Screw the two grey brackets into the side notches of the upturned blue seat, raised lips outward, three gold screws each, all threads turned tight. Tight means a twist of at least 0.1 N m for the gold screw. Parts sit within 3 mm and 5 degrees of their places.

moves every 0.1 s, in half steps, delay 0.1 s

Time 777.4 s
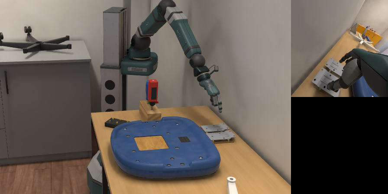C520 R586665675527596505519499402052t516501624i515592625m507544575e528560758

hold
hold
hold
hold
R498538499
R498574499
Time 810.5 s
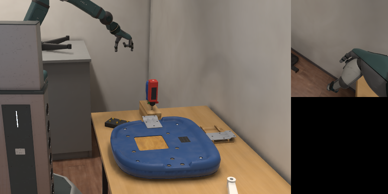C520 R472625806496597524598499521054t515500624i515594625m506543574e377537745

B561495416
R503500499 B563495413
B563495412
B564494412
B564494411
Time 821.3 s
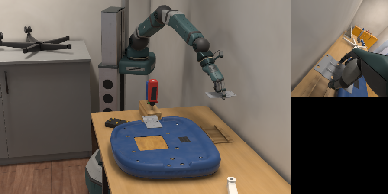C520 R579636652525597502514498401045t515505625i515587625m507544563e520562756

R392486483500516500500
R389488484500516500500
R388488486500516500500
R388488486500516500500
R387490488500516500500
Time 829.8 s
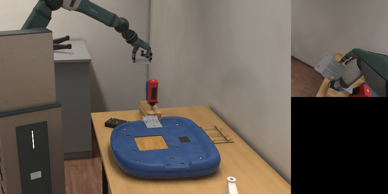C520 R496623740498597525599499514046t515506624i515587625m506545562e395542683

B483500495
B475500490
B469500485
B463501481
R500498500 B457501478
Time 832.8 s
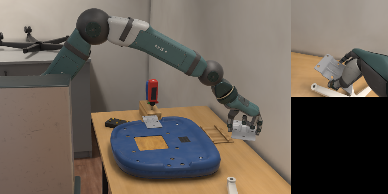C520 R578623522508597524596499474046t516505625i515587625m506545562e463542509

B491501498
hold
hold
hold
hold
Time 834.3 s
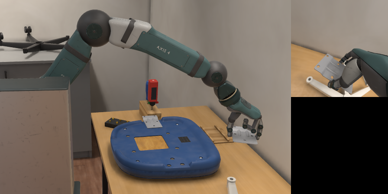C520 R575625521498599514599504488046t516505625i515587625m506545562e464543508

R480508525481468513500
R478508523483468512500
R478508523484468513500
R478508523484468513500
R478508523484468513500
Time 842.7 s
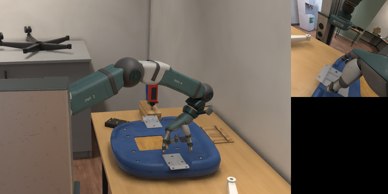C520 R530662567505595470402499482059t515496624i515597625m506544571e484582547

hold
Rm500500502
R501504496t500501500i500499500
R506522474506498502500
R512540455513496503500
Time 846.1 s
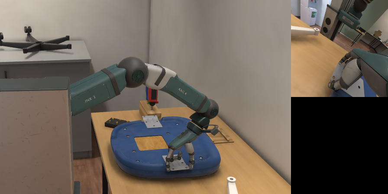C520 R532675555503598481402499479046t515505624i514589625m506544569e488582539

R500500497500500500500
hold
R499502502
hold
hold
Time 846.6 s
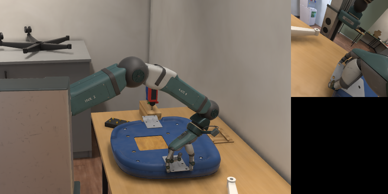C520 R532676554503598481402499480046t515505624i514589625m506544569e488582539

hold
R500502500t500502500i500498500
Rt499500500i499500500
Rt500498500i500502500
Rt500496500i500504500
Rt500494500i501506500m500500501
Ri500504500m500500503
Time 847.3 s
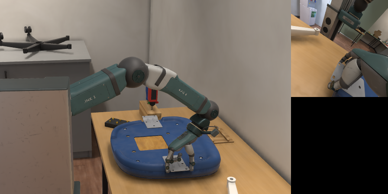C520 R532676554503598481402499480052t515501624i514593625m506544569e488582539

Rt500498500i500502500m500500504
hold
R498482506500498500500m500500502
R496454517500496500500i501499500
R493438530500492500500
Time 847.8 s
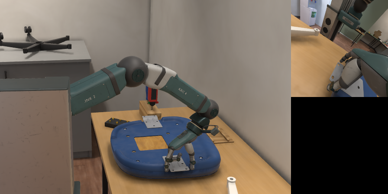C520 R531672555503598481402499478055t515499624i515595625m506543574e487580540

R491442542500490500500
R490456544500490500500
R492468535500492500500
R495478522
hold
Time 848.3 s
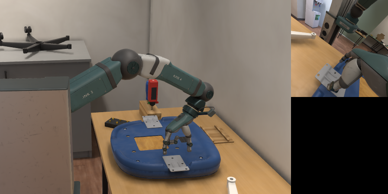C520 R529661564505598481404499472054t515499624i515594625m506543574e483577543

R500498503
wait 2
Ri500501500
Rt501497500i500504500
Rt501493500i500508500
Rt500490499i500509499
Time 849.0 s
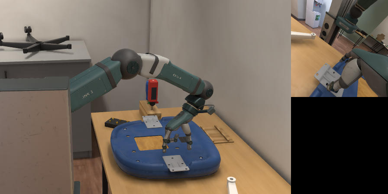C520 R529661565505598481404499471060t515496624i515599625m506543574e483576544

Rt500492499i500507499
Rt500495499
hold
hold
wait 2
R494484501496508492500t500515501i500484501
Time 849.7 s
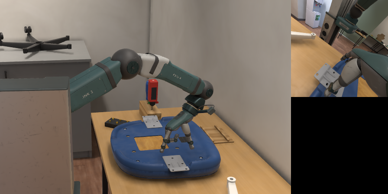C520 R529661565505598481404499471072t515488623i515606624m506543574e483576544

R487472503494516482500t500516501i500482498
R483476504492522475500t500514498i500485495
R482490506492524475500t500509493i501486483
R485500506492526475500t500511486i501489486
R485500506495528475500t500510485i501490490
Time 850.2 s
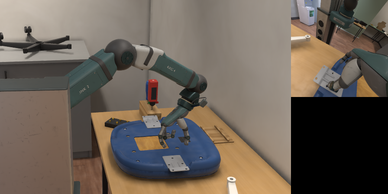C520 R527657566518595474402515487039t516507620i516580614m506543574e476566543

R483500504495528475500t501511489i501491497
R482500506496528476500t501511494i501488499
R484502507496530476500t501510498i500495500
R484500507498530477500t501510499i501495500
R482500506501530477500t501507500i500497500
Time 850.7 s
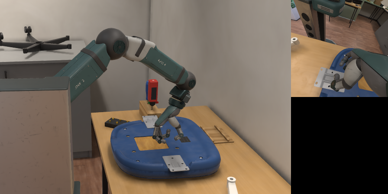C520 R523657567530588464407536511016t517524606i517567608m506543574e470558542

R482500506501530477500t500500501i500499499
R484500507502532478500t499495499i500496499m500500498
R484500507503532481500t500501500i500499500m500500501
R484500507504532480500t500500499m500500501
R482500509505532481500t500502500i500499500m500500499
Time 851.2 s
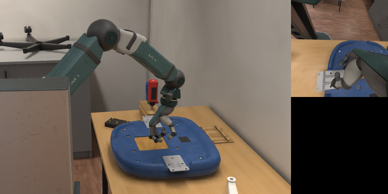C520 R518657569535582455422552535011t517527606i518563607m507543574e463552540

R482500509505532481500t500499500i500499500m499500500
R482500509507532482500t500501500i500498500m500500499
R481500510508532484500t501503500i500501500m500500501
R480500512508532484500t500502499i500499499m500501500
R480500512510534485500t501502500i500501500m500500501
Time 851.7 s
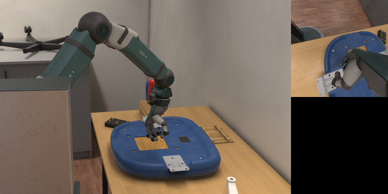C520 R513657572534580450445560558009t517529606i518563607m506543573e457546538

R483500512512534486500t500501500
R481498513513532485500
R480500515513532487500
R480498515515534489500
R480500515515534489500
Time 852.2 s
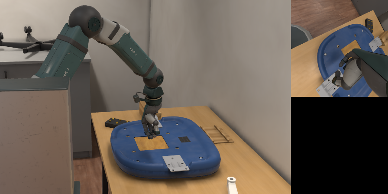C520 R508657575529581449473558577008t518530606i518563607m506543574e451542535

R480498515516532490500
R479498516518532491500
R479498516518532491500
R479500516519532493500
R480500517521532494500
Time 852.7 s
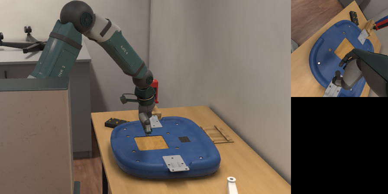C520 R503657579521587455502546589008t517530606i518563607m506543574e446538532

R480498517521530494500
R480498517522530495500
R479498516523530498500
R479498516523530498500
R479500516524528499500
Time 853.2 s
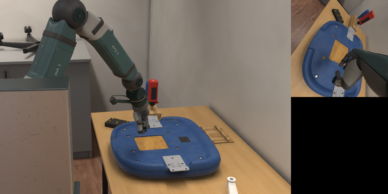C520 R497657584514593467529528592008t517530606i518563607m506543574e441536529

R479500516524528499500
R479500516526528501500
R480498517527528502500
R479498516527528502500
R480500515526526503500
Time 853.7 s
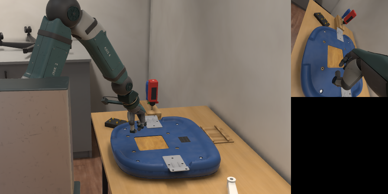C520 R492657589508599486552508585008t517530606i518563607m506543574e438534527

R481500513526522503500
R485500511522518502500
R488500508516514503500
hold
R497500503
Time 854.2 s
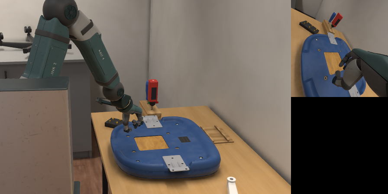C520 R488657592504600504565494576008t517530606i518563607m506543574e437534527

R499500502500500500500
hold
hold
B503500506
B509500515
B516500527
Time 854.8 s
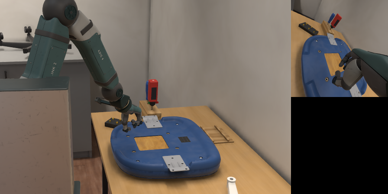C520 R486657594504600504564494577008t517530606i518563607m506543574e436534529

B522501538
R499500501 B528501549
B534502558
B539502566
R499500501 B542503573
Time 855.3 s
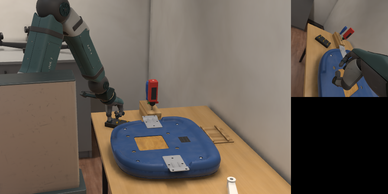C520 R466657617503600505551494586008t517530606i518563607m506543574e428534541

R498500501 B545503577
B547504580
B549504582
B549504583
B548504582
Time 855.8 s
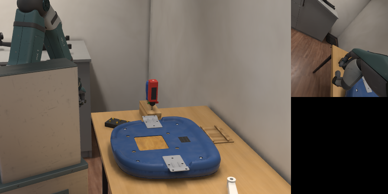C520 R416657650501600505522494597008t517530606i518563607m506543574e402534569

B546504579
B544503575
B540503568
B536503562
B531502553
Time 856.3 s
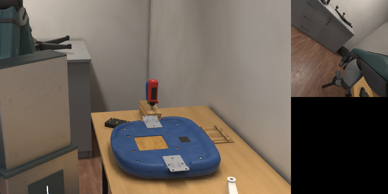C520 R369657665500600506496494600008t517530606i518563607m506543574e376534583

B526502542
R502500500 B520501533
B514501523
B507501511
R502498500 B503501502
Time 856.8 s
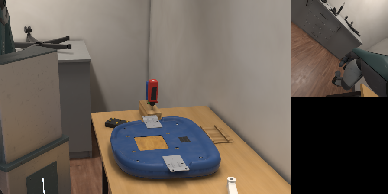C520 R348657668499600506485494599008t517530606i518563607m506543574e364534587

B503501492
B507501483
B511501473
B515500463
B518500454
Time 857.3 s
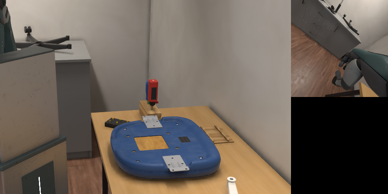C520 R353657672500600506492494600008t517530606i518563607m506543574e363534590

R502500500 B521500446
B524499438
B527499429
B530498423
B532498418
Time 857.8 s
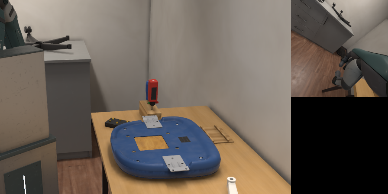C520 R367657682501600506510494599008t517530606i518563607m506543574e363534598

B533497413
R503502501 B535497410
B536497407
B537496407
B537496406
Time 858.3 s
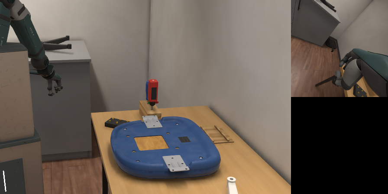C520 R397657692503600505542494591008t517530606i518563607m506543574e366534615

B537496409
B536496412
B535496414
B534496417
B532496423
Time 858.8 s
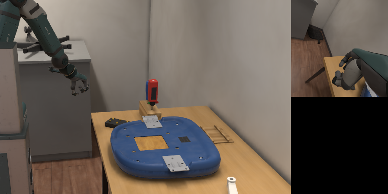C520 R424657693504600504565494575008t517530606i518563607m506543574e371534627

B530497429
B528497436
R498498499 B526497442
B523498448
R500500500 B519498457
